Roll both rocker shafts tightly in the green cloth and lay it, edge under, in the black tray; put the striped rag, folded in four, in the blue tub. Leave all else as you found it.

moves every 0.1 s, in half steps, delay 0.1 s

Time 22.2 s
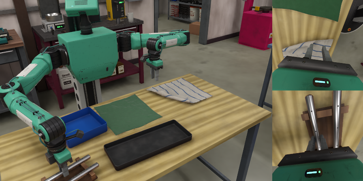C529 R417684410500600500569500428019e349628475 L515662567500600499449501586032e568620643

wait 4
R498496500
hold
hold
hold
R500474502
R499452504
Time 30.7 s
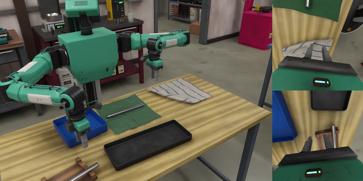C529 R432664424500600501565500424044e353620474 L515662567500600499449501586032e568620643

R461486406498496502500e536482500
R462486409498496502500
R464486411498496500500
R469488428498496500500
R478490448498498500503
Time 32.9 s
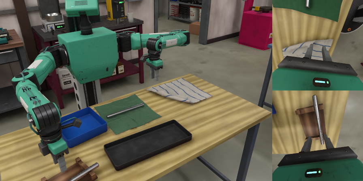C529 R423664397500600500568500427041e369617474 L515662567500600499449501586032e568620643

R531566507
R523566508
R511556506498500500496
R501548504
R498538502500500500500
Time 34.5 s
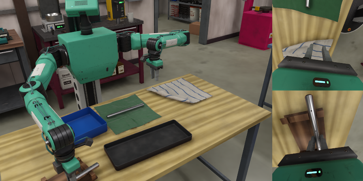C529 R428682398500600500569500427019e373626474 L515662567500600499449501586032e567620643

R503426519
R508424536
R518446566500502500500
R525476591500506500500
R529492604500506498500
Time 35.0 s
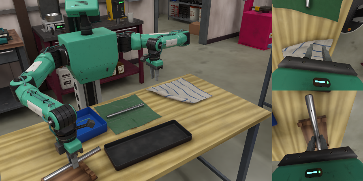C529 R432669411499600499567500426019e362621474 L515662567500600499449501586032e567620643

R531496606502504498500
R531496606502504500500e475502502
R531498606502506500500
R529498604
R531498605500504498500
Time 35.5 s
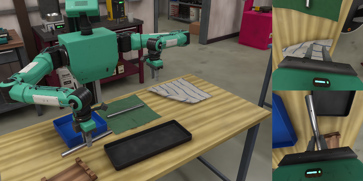C529 R440669439500600500564500423019e353622474 L515662567500600499449501586032e568620643

R531498606500506500500
R531498606502506500500e512500498
R533496607502504500500e516498499
R532496603500504500500e523502498
R531498605500506498500e529504499
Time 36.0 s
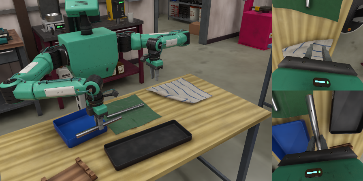C529 R448669467500600499560499420019e355622474 L515662567500600499449501586032e568620643

R531498605502506498500e535502498
R531496605502504500500
R531496605502504500500
R531498605500504500500
R529498604500506500500
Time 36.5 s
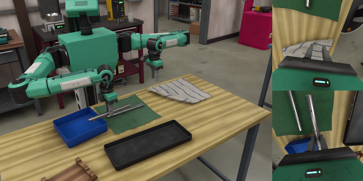C529 R456669495500600499556500417019e366623474 L515662567500600499449501586032e568621643

R527498604
R530498602502504498500e564496506
R528506598500504498500
R525518593500504500500
R520540576
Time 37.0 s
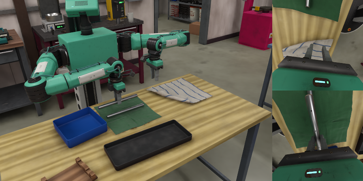C529 R464672522500600499552499414019e384623476 L515662567500600499449501586032e568620643

R514558553
R507562534
R505552521
R500542510
R499532504
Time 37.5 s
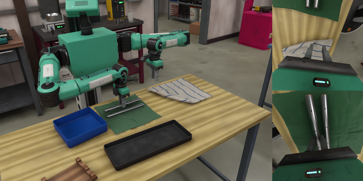C529 R467687531500600500552500414019e390633478 L515662567500600499449501586032e568620643

R498516502
R498504500500502500510
R498502500500502500509
hold
R496500501
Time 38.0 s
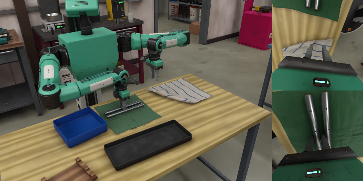C529 R467689531500600500551500414028e390634478 L515662567500600499449501586032e568620643

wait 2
R498476502 L484504497
R492452501 L466514494
R468444499 L449524492
R440452496500500500503e448470483 L435530489
R414470494e426480482 L425534488
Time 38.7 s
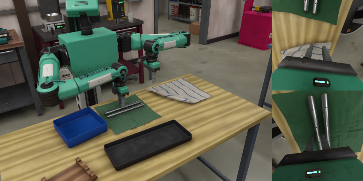C529 R463680531500600500551500414030e385628477 L507666566500600499449501586032e567622634

R398486493e410490483 L423534487
R392496492 L427534488
R396496493 L433532489500498500500
R415498496 L447524491
R439498498 L464516494
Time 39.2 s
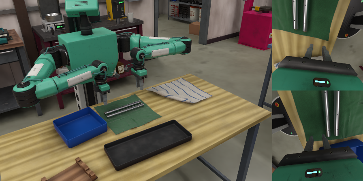C529 R436677529500600500551500414031e360627474 L488675563501600500449501586032e564627614

R470498499 L482508499
hold
R500500502
hold
hold
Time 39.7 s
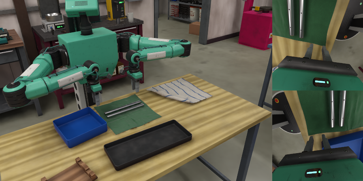C529 R431677528500600500551500414031e356627474 L485677562500600500449500586032e563628611

hold
R498498500 L500498500
hold
hold
R500500500
hold
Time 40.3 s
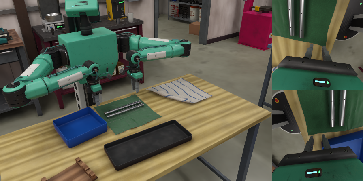C529 R431677528500600500551500414031e355627474 L485677562500600500449500586032e563628612

hold
R494518513 L494518509500502500500e500506502
R490536523 L491538517502504500500e503520507
R491542521 L493546517e503526509
R493542515500498500500 L494542511500502500500e501526506
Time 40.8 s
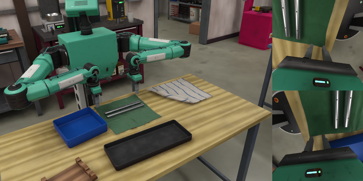C529 R429684531500600500551500414031e356631474 L484684564500600501450500587032e563631612

R497536508 L497536508e501520506
R497530504 L497530504
R498516502 L498516502
hold
hold
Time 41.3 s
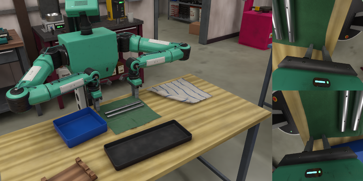C529 R429689532500600500552500414031e356635474 L484689565500600500451500587032e563634613

hold
R498506502
R498504502 L498504500
hold
R500504500500500500493 L500502500500500500492
R501502496 L501502496
R503502492500500500492 L503502492498500500490
R503504492 L505502493
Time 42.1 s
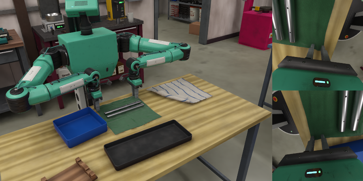C529 R429689531500600500552500414016e356635475 L484689564500600500451500587016e563634613

R503504492498502500493 L505504493500498500493
R504504490 L506504491
R504502490500500500495 L504502490500500500495
R504504490 L503504492
R503504492 L503504494
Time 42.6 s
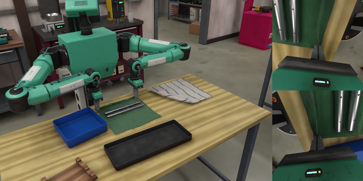C529 R431689529500600500552500414002e355634475 L485689562500600500451500587002e563634613

hold
L502502498
hold
hold
hold
R503484494 L503484494
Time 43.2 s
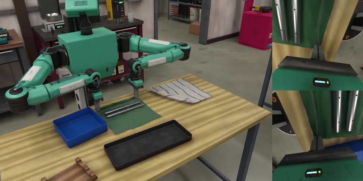C529 R431689529500600500552500414002e355634475 L486689562500600500451500587002e563634613

R508464487 L507464485
R516454474 L515454470
R523454461 L523456457
R531462446 L531464444
R535476437 L537476435
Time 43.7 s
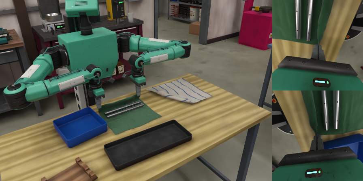C529 R436679520500600500551500414002e355628474 L491679552500600500451499587002e563628611

R537494435 L537494433
R536506439 L535506437
R534514441e512504500 L534514439e491504478
R531518444e514504500 L532518442e491504478
R523524459e508508499 L523524457e493506483
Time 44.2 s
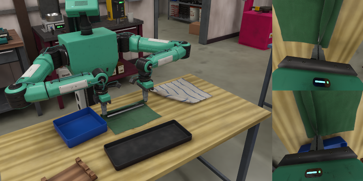C529 R446681503499600500551501414002e358629474 L501681534500600501451499587002e561629605

R511530480 L514530476e495516491
R502530498 L503530494e498516498
R497524508 L495524507e500514502
R495514507 L494514509
hold
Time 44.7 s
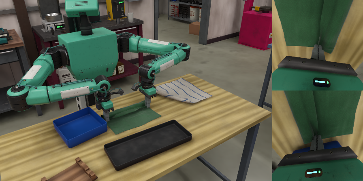C529 R448687501500600500551500414002e358631474 L502687532500600500451500587002e561632605

hold
hold
R500498502500500500510 L497502504500500500510
R500494502 L500498502
R500486500 L500488500
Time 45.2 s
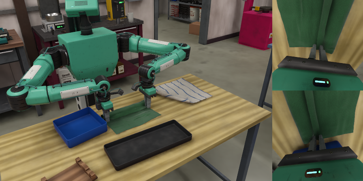C529 R448687501500600500551500414012e358631474 L502688532500600500451500587012e561632605

R502474498 L501474496
R507458497 L499458494
R510450504 L491450494
R512472540 L456470509500500500503
R512500577500500500504 L422498528500500500504
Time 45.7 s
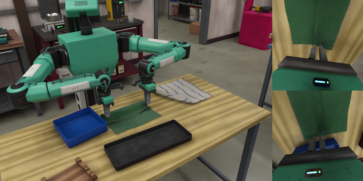C529 R450679504500600500551500414012e361628474 L499679531500600500451500587015e560628602

R510514585 L418512533
R509514570 L433514527e485508469
R508520540 L459520514e487510478
R507522507 L488522498e492512489
R516516476 L510516475e493508491
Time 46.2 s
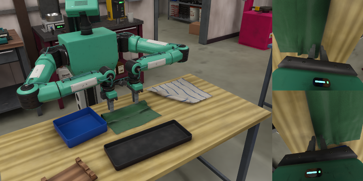C529 R452684517500600500551500414016e370631474 L485684536500600500451500587016e556631595

R525504458 L523506457
R529502448 L531502448
R531502446 L531502446
R529500450 L529502450
R523500459 L523500459
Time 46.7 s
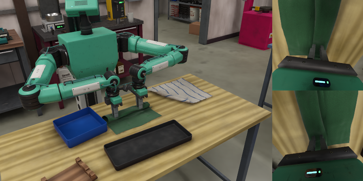C529 R460684505500600501551501414016e372631475 L492685523500600500451499587016e555631592

R514500476 L514500476
hold
hold
hold
hold
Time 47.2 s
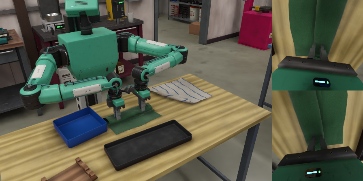C529 R462684501500600500551500414016e372631475 L494684519500600500451500587016e554631591

hold
R497486506 L497488506
R492476513e496480497 L494476513
R478480535e492486499 L480480535e505488507
R467492555e488498498 L469492556
R472506548e494510501 L474504548
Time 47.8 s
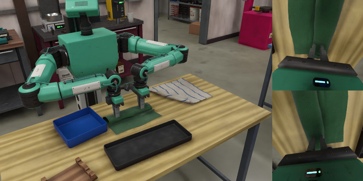C529 R459681506500600500551500414016e371628474 L491681524500600500451500587016e556629593

R486516526e498516502 L485514528
R502516498e500506500 L500516498
R512514478e504508501 L512516478
R521504461e510504502 L521506461
R526500456 L526500456
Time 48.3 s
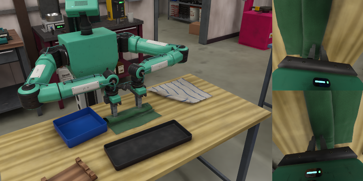C529 R458684508500600500551500414016e371630474 L490685526500600500451500587016e555630592

R528502452 L528502452
R529502450 L529502450
R526502456 L526502454
R522504463 L520504463
R512504478 L511504480500500498497
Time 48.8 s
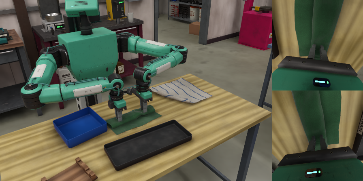C529 R466684495500600500551501414016e375630475 L497684513499600500451499587016e553630588

L503504492500500498492
L500504500498500500504
L500504502498500500510
hold
hold
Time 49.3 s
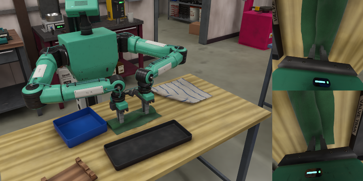C529 R467684493500600500551500414016e375630475 L499684511500600500451500587016e552630588

hold
hold
R497490506 L497490506
R491480515 L491480515
R477480539 L477480539
R466490559e482492497 L466490559e511492518
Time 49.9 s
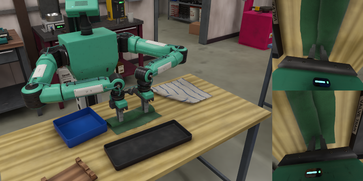C529 R465681497500600500551500414016e374629475 L496682515500600500451500587016e553629589

R470504550e484498497 L471504550
R486514524e492510499 L486514524
R503518494 L503518494
R516512474 L517512472
R525504460 L523504459
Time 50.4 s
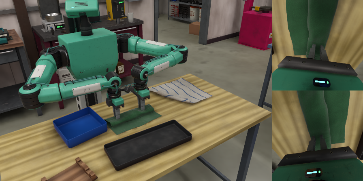C529 R462684501500600500551500414016e373630474 L494684519500600500451500587016e554630590

R528504452 L526504452
R529504448 L529502448
R529500448 L531500448500500500497
R526498454 L526498454500500500509
R523502461 L520500463e488494484
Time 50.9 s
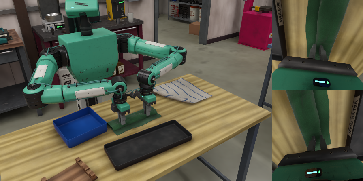C529 R470684487500600500551501414016e378630475 L502684505500600501451499587015e551630585

R514502478 L512500478
hold
R498498502 L500500502
hold
hold
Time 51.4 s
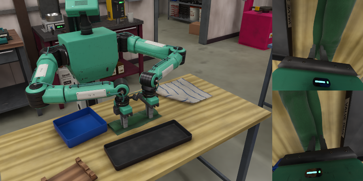C529 R472684484500600500551500414016e379629475 L504685502500600501451499587015e550629584

hold
R497486504 L497486504
R494474511 L494474511
R480480537 L480480537
R463494563 L463492563
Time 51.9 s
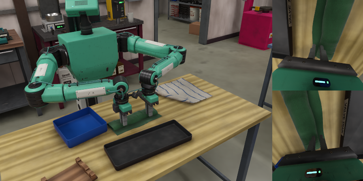C529 R470681488500600500551500414016e377628475 L502681506500600500451500587015e551628585

R461500566 L460500568
R467504555 L468504558
R483514532e492502499 L481514531500500500500
R495520507e500506500 L495520507e502504502
R509514483e506508501 L509514483
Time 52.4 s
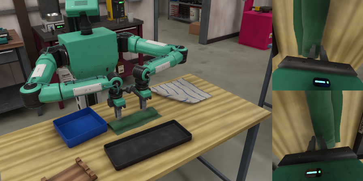C529 R464684499500600500551500414016e373630475 L495684517500600500451500587015e554630590

R520506467 L520506467
R526508456 L526506456
R526506452 L528504452
R526502456 L526502456
R520502463 L520502465
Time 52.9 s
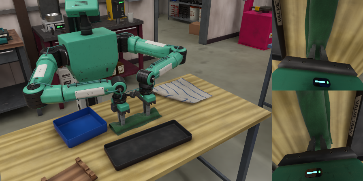C529 R470684488500600500551500414016e377630475 L501684506500600500451500587015e551630585

R511506480 L511504480
R503506492
hold
hold
R497492504 L499492504
R492480511 L494480511
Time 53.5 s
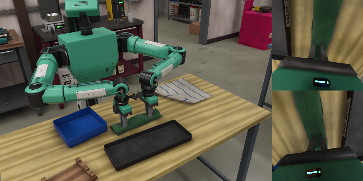C529 R471684486500600500551500414016e378630475 L503684504500600500451500587015e550630584

R481480531 L483480530
R472490548e482494497 L472492546
R478508537 L480508537
R494518513 L494518511
R510518486 L509518483
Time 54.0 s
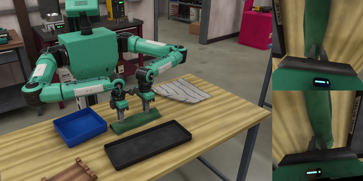C529 R467683493500600500551500414016e375629475 L499683511500600500451500587015e552630587

R520508463 L518508464
R526504454 L526504456
R529502450 L529502450
R529504448 L529504448e482498475
R529506448 L529506450e480498472
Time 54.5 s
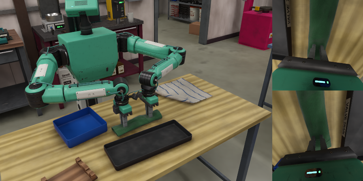C529 R473684483500600500551500414016e381629476 L505684500500600500451500587015e548630582

R526506454 L526506456e482500477
R522504463 L522504463e483502479
R511498480 L513500480e488498484
hold
hold
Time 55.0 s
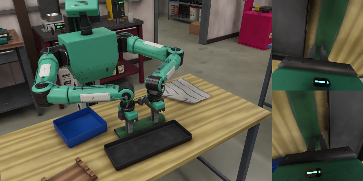C529 R479685473500600500551500414016e385630477 L510685491500600500451499587015e545629577

L500502500
hold
R500498500 L500500502
R497486504 L497490506
R491476515 L491478515
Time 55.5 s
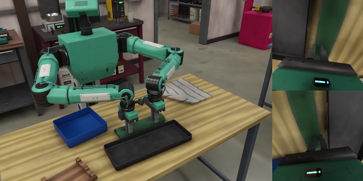C529 R479684473500600500551500414016e385629477 L510684491500600500451500587015e546628578

R475480540e483488495 L477478539
R463494563 L466490561
R467508553 L471506554
R483518530 L483516530
R500518498 L500518500
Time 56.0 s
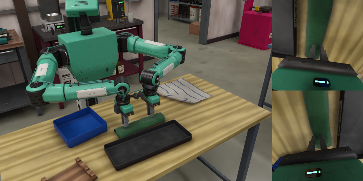C529 R472683484500600500551499414016e379629475 L504682502500600500451500587015e550629583

R514514476 L514512478
R523510461 L523506461
R528506452 L526504452
R529504446 L529502448
R529504446 L529502448
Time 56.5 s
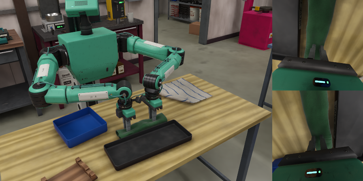C529 R478684475500600500551500414016e385630477 L509684493500600500451500587015e546629578

R528506452 L528504454
R523508459e529498509 L523504461
R514506476 L512504478
L503502492
hold
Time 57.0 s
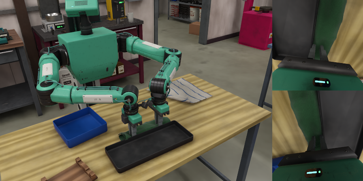C529 R483684466500600501551501414016e390629478 L514684483500600500451500587015e541629573

hold
R498492502498500500506 L497490506500500500506
R495480507498500500528 L494476509500500500528
R491476515 L489474516e507486507
R486480522500500498523 L486482522498500500523e510490512
